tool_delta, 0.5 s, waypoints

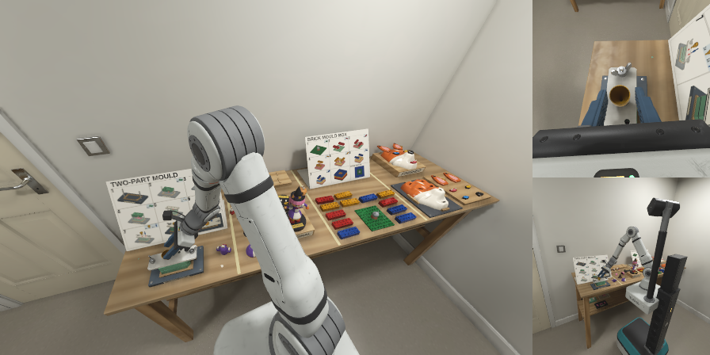R -351 601 330, -69 67 -29, -38 1 93, 39. Base. Camera 715, 0 63 78, 100 0 0

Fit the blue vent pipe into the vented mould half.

R418576352464501533500 B500500500
